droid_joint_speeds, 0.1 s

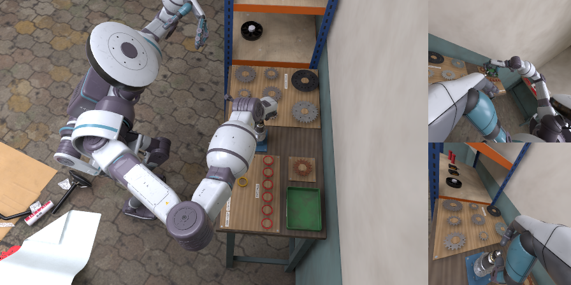R joints 146 41 -98 121 84 -55 38, 643 31 970, 0 0 -100, 66 75 0, 16, tips 24 33 133, 26 84 135, 9 55 93. L joints 34 55 60 141 141 -87 73, 296 269 1151, -40 -86 -31, -92 35 20, 119, tips 21 14 152, 30 -130 154, 6 -130 154. Torso joints 275. Base. Camera 604 -826 2341, -9 47 -88, 99 14 -2

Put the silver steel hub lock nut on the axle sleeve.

[0.11, 0.05, 0.12, -0.02, 0.23, -0.12, -0.11, 0.86, 0.000, 0.000, 0.000, 0.000, 0.000, 0.000, 0.000, 0.000, 0.000, 0.00, 0.00, 0.00, 0.00, 0.00, 0.00, 0.00, 0.00, 0.000, 0.000, 0.000, 0.000, 0.000, 0.000, 0.000, 0.000, 0.000, 0.000, 0.000, 0.000, 0.00]
